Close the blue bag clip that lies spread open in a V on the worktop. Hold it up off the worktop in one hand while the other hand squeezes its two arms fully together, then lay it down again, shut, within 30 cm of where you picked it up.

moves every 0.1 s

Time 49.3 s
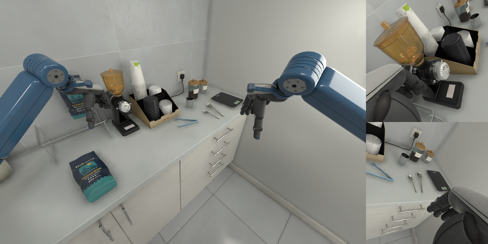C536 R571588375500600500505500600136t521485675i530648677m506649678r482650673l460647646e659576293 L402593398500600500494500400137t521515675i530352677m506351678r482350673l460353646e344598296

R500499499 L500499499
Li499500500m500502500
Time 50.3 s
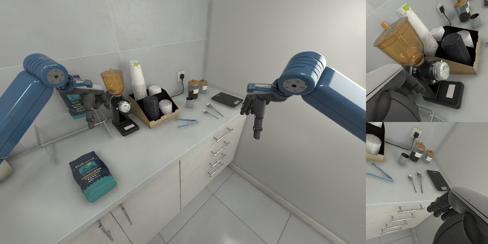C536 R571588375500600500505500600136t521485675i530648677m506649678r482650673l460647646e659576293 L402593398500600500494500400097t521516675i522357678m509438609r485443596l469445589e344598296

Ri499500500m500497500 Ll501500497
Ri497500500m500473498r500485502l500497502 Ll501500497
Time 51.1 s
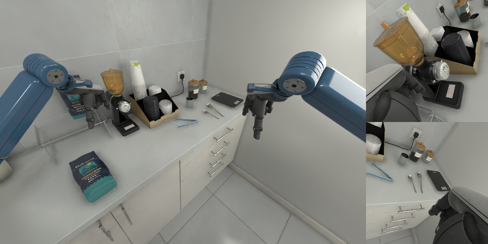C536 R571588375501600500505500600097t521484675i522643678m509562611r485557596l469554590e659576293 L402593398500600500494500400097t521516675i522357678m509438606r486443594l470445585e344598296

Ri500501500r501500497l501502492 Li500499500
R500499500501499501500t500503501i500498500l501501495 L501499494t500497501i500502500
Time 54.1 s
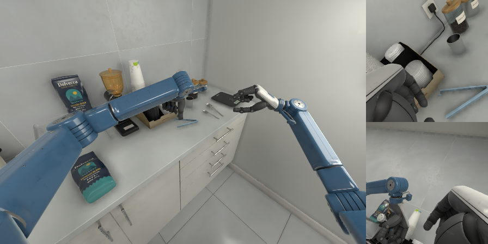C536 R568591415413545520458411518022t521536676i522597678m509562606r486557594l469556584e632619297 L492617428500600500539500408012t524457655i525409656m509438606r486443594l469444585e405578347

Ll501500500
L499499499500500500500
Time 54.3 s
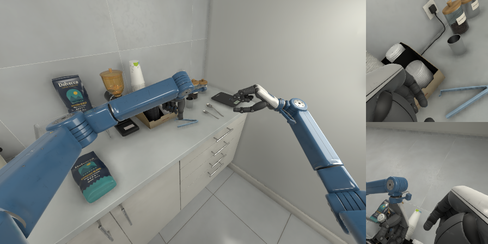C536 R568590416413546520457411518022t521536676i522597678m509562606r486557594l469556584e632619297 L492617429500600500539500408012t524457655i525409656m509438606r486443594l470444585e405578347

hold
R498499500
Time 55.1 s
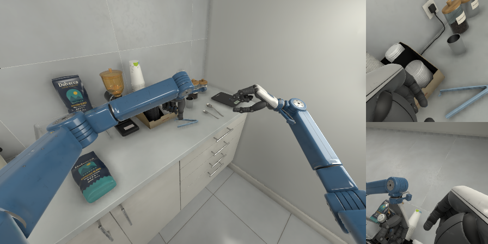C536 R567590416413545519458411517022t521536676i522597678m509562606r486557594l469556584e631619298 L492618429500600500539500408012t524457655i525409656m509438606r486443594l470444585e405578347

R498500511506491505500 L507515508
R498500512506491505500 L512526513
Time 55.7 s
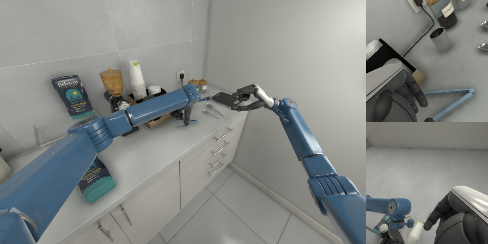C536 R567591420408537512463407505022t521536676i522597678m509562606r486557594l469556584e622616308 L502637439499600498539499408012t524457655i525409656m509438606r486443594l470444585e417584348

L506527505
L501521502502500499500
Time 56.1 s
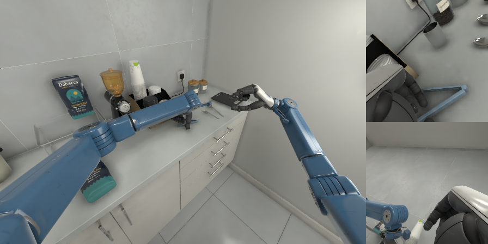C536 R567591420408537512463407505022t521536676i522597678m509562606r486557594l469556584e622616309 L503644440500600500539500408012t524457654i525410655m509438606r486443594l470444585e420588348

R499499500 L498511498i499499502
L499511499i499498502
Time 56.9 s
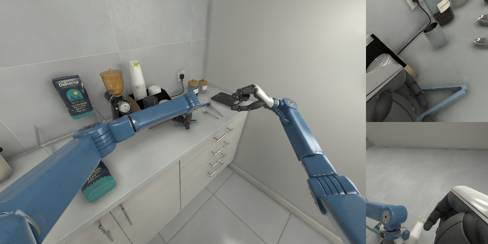C536 R567591420408537512463407505021t521537676i522597678m509562606r486557594l469556584e622616309 L503644441500600501539501408005t524452652i526413653m509439597r486443587l470443579e420589348

Rt500506499i500495499m500500497r500500498l501500498 L500500494t501497500i500503501m500500496r500499496l500499497
R499498499t500501500i499499500m499500500r500500501l501500500 L500499495t500497500i500503500m500500496r500499496l500499497e503498501
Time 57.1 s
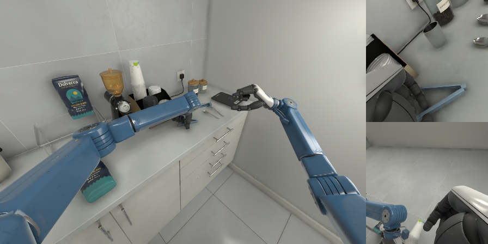C536 R567591420408537512463407505017t521540676i522594677m509562604r486557593l470556583e622615309 L503644440500600501539500408002t525450652i526415653m509439595r486443585l470443577e419589347

Rt500503500i500497500m500499500r500501500 Lt500497500i500503500m500500496r500499496l500499497e503497501
Rt500498501i500501501m500500502r500500501 Lt500497500i500503500m500499496r500499496l500499497
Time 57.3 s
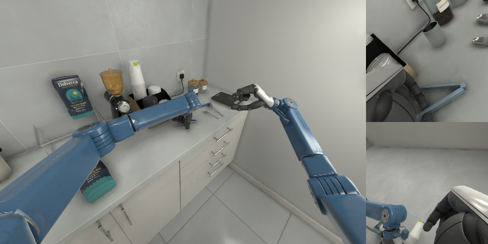C536 R567591420408537512463407505016t521540676i522594678m509561605r486557593l470556584e622615309 L503644439500600500539500408000t525448652i526417653m509439592r486442582l469442575e419588347

L499499498t500497500i500503501l500499497
Ri499501500 Lt500497500i500503501m500498498r499498498l500499498
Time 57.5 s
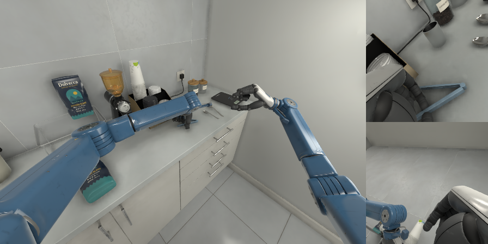C536 R567591420408537512463407505018t521539677i522595678m509562606r486557594l470556584e622616309 L503644439500600500539500408000t525446652i526419654m509438590r486442580l469441573e419588347

Rt500499500 Lt500497500i500503500m500498498
Lt500497500i500504500r499498499
Lt500496499r500498499
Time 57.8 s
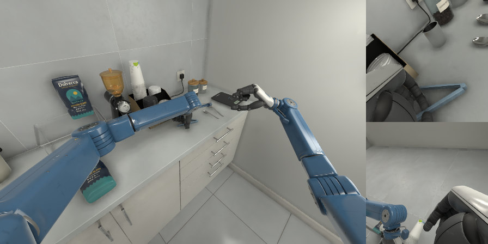C536 R567591420408537512463407505019t521538677i521595678m509562606r486557594l470556584e622616309 L503644439500600500539500408000t525445653i526420654m509436589r486440579l469441572e419588347

L499498498i500504499
L499497498t501495499i501504499
L499493499i501505499
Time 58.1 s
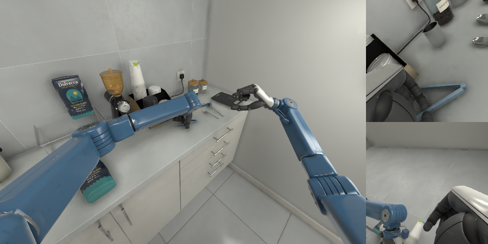C536 R567591420408537512463407505019t521538677i521595678m509562606r486557594l470556584e622616309 L503644439500600500539500408000t525445653i526420655m509436589r486439579l469441572e419588347

L499488499
L500481497500501499500t500495498
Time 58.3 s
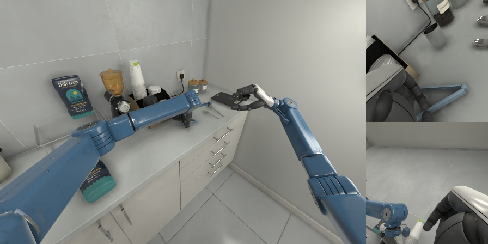C536 R567591420408537512463407505019t521538677i521595678m509562606r486557594l470556584e622615308 L503642439500600500539500408000t525444653i526421655m509436589r486439579l469441572e419587347

R498499498 L501475495500501497500i501506498
R495499499 L503468492500502495500
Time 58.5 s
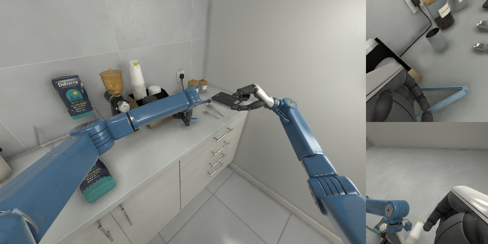C536 R567591420408537512463407505019t521538677i521595678m509562606r486557594l470556584e622616308 L504637438502600500538500408000t525444653i526421656m509436589r486439579l469441572e418586348

R490499500i501500500m499500500 L505465488500504492500t501494498e489491501
R482499500 L508465483500506489500
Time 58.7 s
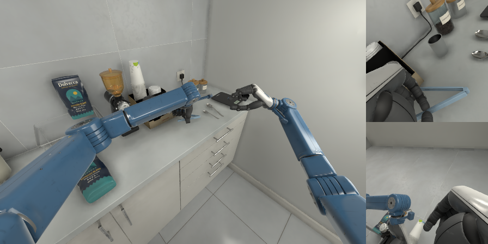C536 R565591420408537512463407505019t521538677i522595678m509562606r486557594l470556584e621616309 L505630436507600501536498407000t525444653i527421656m509436589r486439579l469441572e415584348

R476500501e490501506 L510467479500507487500
R473500502e489501507 L512469476499508485500
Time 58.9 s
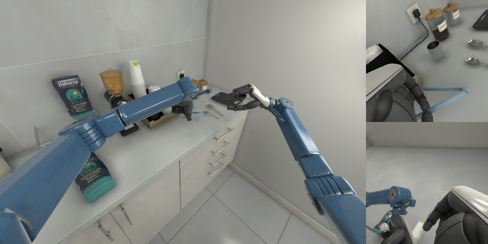C536 R561591421408537512463407505019t521538677i523595678m508562606r486557594l470556584e620617309 L508623432516599500531496405000t525444654i526421656m509436589r486439579l469441572e410584347

R473500502e487501508 L513470476499509484500
R473500501e486503507 L513472477500509484500
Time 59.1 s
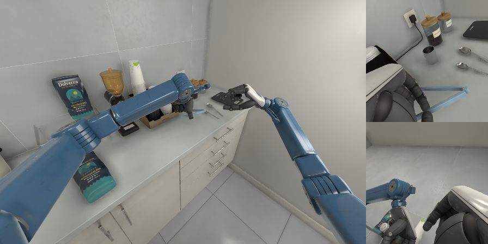C536 R555591422408537512463407505019t521538677i523595678m508562606r486557594l470556584e618617310 L512617427526596499524492403000t525444654i526421656m509436589r486439579l469441572e405585345

R475501501e487502507 L512475479500508485500
R481500501 L508481483499506489500
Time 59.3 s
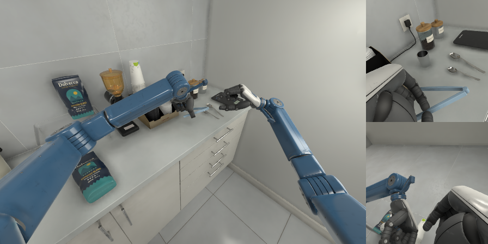C536 R551592422408537512463407505019t521538677i523595678m508562606r486557594l470556584e616619311 L514613423534594498519491402000t525444654i526421656m509436589r486439579l469441572e401587344

R487499500 L506487489499504492500
R494499499 L503493494
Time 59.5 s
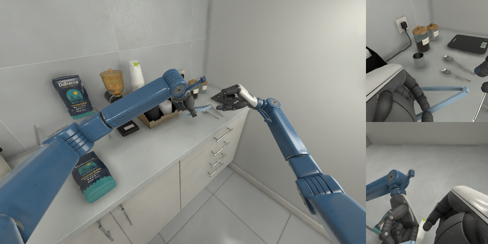C536 R548592423408537512463407505019t521538677i523595678m508562606r486557594l470556584e615619311 L517609420540592496515490402000t525444654i526421656m509436589r486439579l469441572e400588343

L500497497499501498500
hold
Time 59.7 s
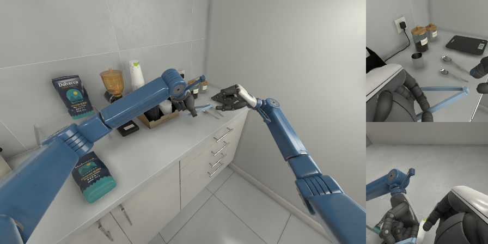C536 R547592423408537512463407505019t521538677i523595678m508562606r486557594l470556584e615619311 L517608419542591495514489402000t525444654i526421656m509436589r486439579l469441572e399588343

R499498499
hold
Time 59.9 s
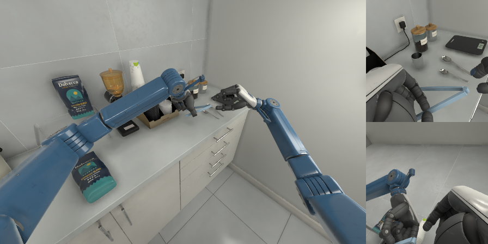C536 R547592423408537512463407505019t521538677i523595678m508562606r486557594l470556584e615619311 L517608419542590495513488402000t525444654i526421656m509436589r486439579l469441572e399588343

hold
R499498498 L499498498
R500497498
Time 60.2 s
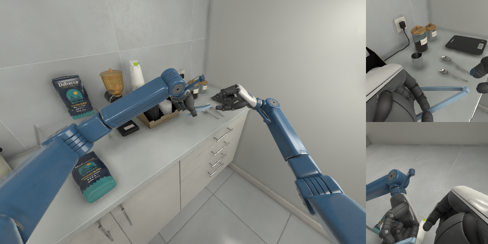C536 R547592423408537512463407505019t521538677i523595678m508562606r486557594l470556584e615619311 L517608419542590495513488402000t525444654i526421656m509436589r486439579l469441572e399588343

Rm499500500 Li501507496
R499498498
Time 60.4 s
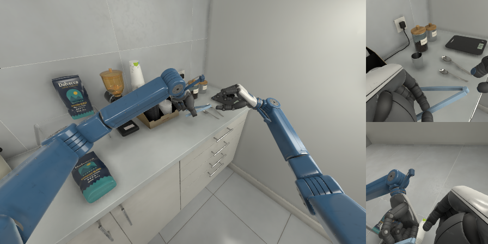C536 R547592423408537512463407505019t521538677i523595678m508562606r486557594l470556584e615619311 L517608419542590495513488402000t525444654i526421656m509436589r486439579l469441572e399588343

hold
Rm499500500
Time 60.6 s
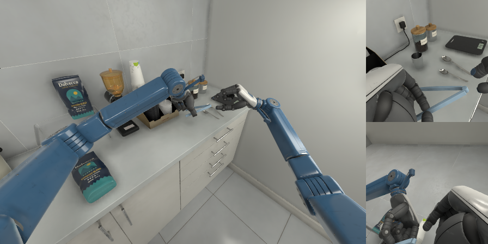C536 R547592422408537512463407505019t521538677i523595678m507562606r486557594l470556584e615619311 L517608419542590495513488402000t525444654i526421656m509436589r486439579l469441572e399588343

R498499498500501500500t500503500i500497500
R494501496500502500500t500505499i501497499m499500499
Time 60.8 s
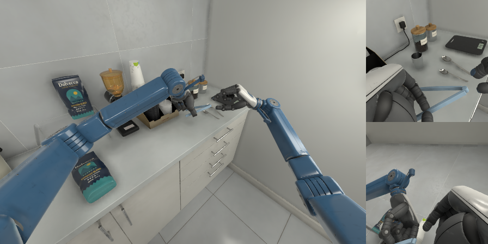C536 R547592422408537513463407506017t521540677i523594678m507562606r486557594l470556584e615620310 L517608419542590495513488402000t525444654i526421656m509436589r486439579l469441572e399588343

R490503493500504500500t500502500i501500500m499500500
R487504491500506501500t500501500i501500500
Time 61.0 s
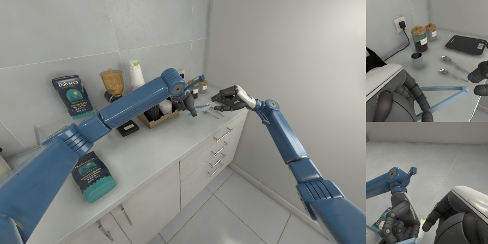C536 R544593421409537516463407507015t521541676i524593678m506562605r486557594l470556584e616622308 L517608419542590495513488402000t525444654i526421656m509436589r486439579l469441572e399588342

R486505493500505501500t500505499i501495499m499500498r500500498l500500499
R486506496500503501500t500501500i500501500m499500500r500500501l500500501
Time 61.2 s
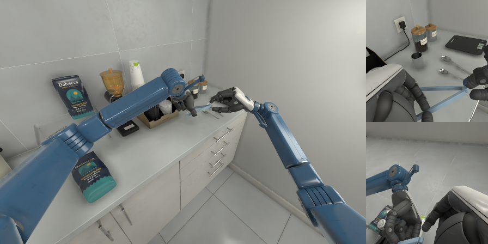C536 R541594420409537519464407508011t521544676i525590677m506562604r486557593l470556584e616626305 L517608419542590495513488402000t525444654i526421656m509436589r486439579l469441572e399588343

R488504499t500503500i500499500r500500501l500500501
R491503500t500502501r500500501 L499499499
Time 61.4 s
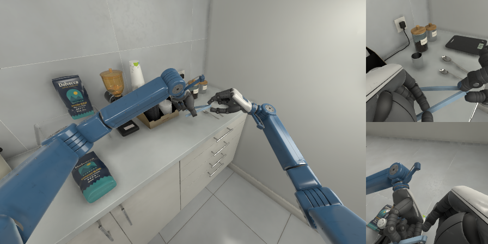C536 R539595421409536519465407509011t521544676i525592678m506562605r486557594l470556585e614627304 L517608419542590495513488402000t525444654i526421656m509436589r486439579l469441572e399588343

R494500500t500503500
Rt500504500i500499500m499500500
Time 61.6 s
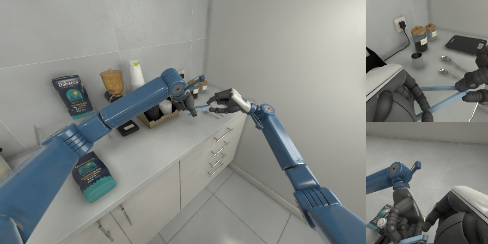C536 R539596421409536519465407509009t522546677i525591678m506562605r486557594l470556585e614627305 L517608419542590495513488402000t525444654i526421656m509436589r486439579l469441572e399588343

Rt500505500
Ri501499500m499500500
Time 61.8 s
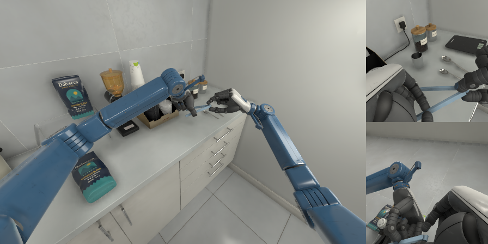C536 R538595421409536519465407509005t522549677i526591678m505562605r486557594l470556585e614628305 L517608419542590495513488402000t525444654i526421656m509436589r486439579l469441572e399588343

R499499499t500504500m499500500
Rt500504500m499500500
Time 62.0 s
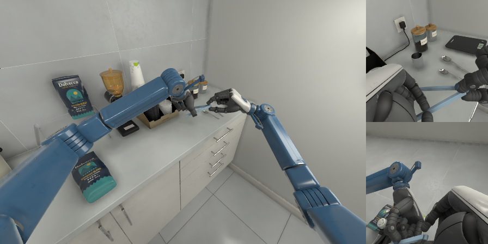C536 R538596421409536519465407509003t522552677i527590678m505562605r486557594l470556585e613628305 L517608419542590495513488402000t525444654i526421656m509436589r486439579l469441572e399588343

Rt499504500m499500500
Rt499504500i500504500m499500500
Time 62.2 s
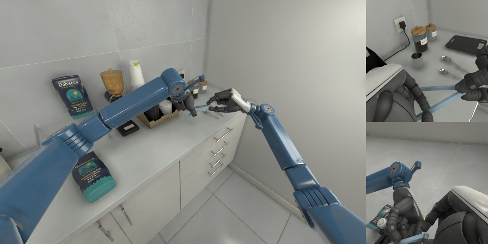C536 R538596421409536519465407509001t521554677i527590678m504562605r486557594l470556585e613628305 L517608419542590495513488402000t525444654i526421656m509436589r486439579l469441572e399588343

Rt500504500m498500500
Rt500504500i500505500
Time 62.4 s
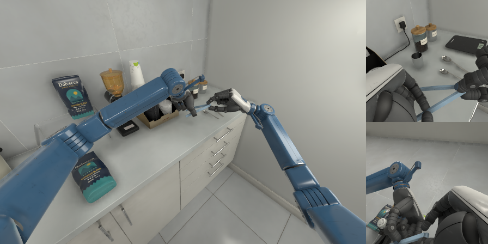C536 R538596421409536519465407509000t521556677i528593678m503562605r486557594l470556585e613628305 L517608419542590495513488402000t525444654i526421656m509436589r486439579l469441572e399588343

Rt500501499i500503500
Rt500505498i501496499m499500498r500500498l501500498
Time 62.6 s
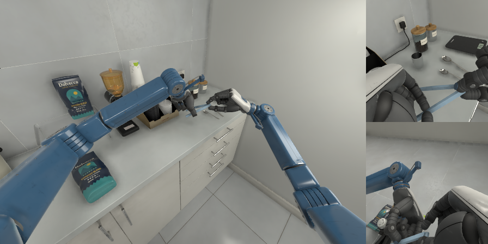C536 R538596421409536519465407509000t521557676i528595678m503561605r486557594l470556585e613628305 L517608419543590495513488402000t525444654i526421656m509436589r486439579l469441572e399588343

Rt501511495i502489497m499499495r500500496l501500496
Rt502514494i503485496r500500496
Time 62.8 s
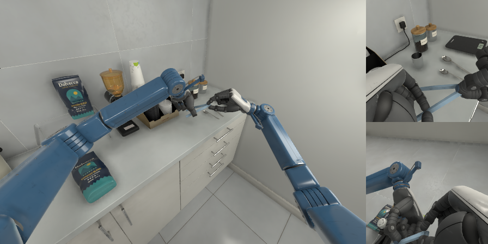C536 R538596421409536519465407509000t522562675i530590677m502561602r486557591l470556582e613628305 L517608419543590495513488402000t525444654i526421656m509436589r486439579l469441572e399588343

Ri500489497m501499495r500500496l501501496
Rt501510496i497490497m502500495r500500496l501501496
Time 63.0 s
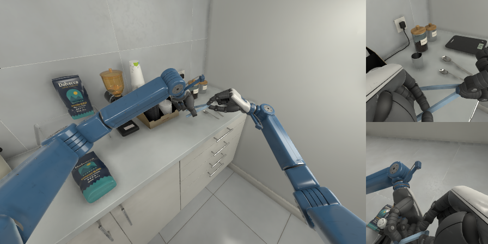C536 R538596421409536519465407509000t522562674i531589677m503560599r486557589l470556580e613628305 L517608419542590495513488402000t525444654i526422656m509436589r486439579l469441572e399588343

Rt501510497m503500495r500501496
Ri497491498m503500495r500501496l500501497
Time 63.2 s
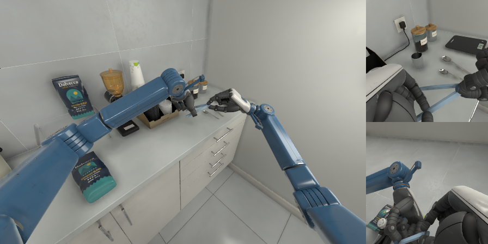C536 R538596421409536519465407509000t520562674i529589676m505561596r486557586l470557578e613628305 L517608419542590495513488402000t525444654i526422656m509436589r486439579l469441572e399588343

Ri497491497m502500496r500501496l500501497
Rt503510496i497490497m502501496r500501496l500501497
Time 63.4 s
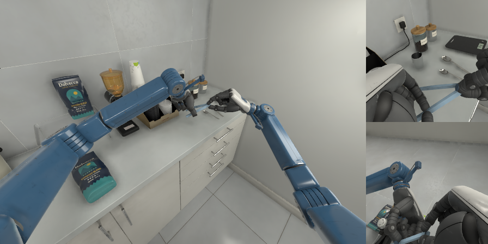C536 R538596421409536519465407509000t520562674i527589677m506561593r486558584l470558576e613628305 L517608419542590495513488402000t525444654i526421656m509436589r486439579l469441572e399588343

Rt504510496r499501496l500501497
Rm501502498r499501497
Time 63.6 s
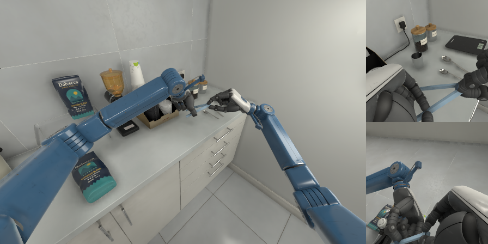C536 R538596421409536519465407509000t519562674i525589676m508562591r486558581l469559574e613628305 L517608419542590495513488402000t525444654i526421656m509436589r486439579l469441572e399588343

Rm501502498r499502498l500501498
Rt503506498i500495499m500501499r500501500l500500499
Rt500501500i501500500m499499501r500499501l500500501
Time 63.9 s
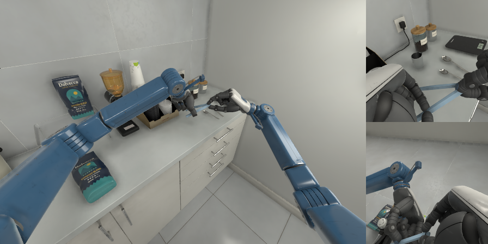C536 R538596421409536519465407509000t519562674i525589677m508563590r486559580l469559572e613628305 L517608419542590495513488402000t525444654i526421656m509436589r486439579l469441572e399588343

Rt500499500i501500500
Ri500501500m500499501
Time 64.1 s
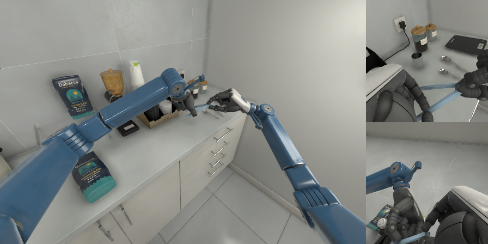C536 R538596421409536519465407509000t519560675i526590677m507562591r486558581l469559573e613628305 L517608419542590495513488402000t525444654i526421656m509436589r486439579l469441572e399588343

Rt500499500
Ri499501500
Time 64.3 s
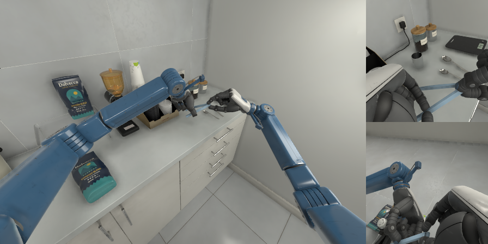C536 R538596421409536519465407509000t519559675i525591677m508562591r486558581l469559574e613628305 L517608419542590495513488402000t525444654i526422656m509436589r486439579l469441572e399588343

Rt501499500i500502500
hold
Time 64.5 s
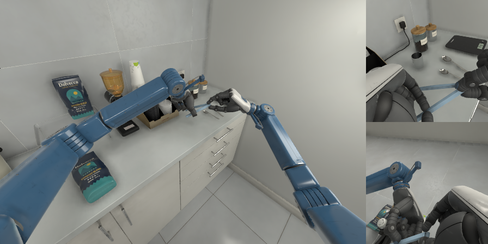C536 R538596421409536519465407509000t519559675i525592677m508562591r486558581l469559574e613628305 L517608419542590495513488402000t525444654i526422656m509436589r486439579l469441572e399588343

Ri500501500
Ri500499500
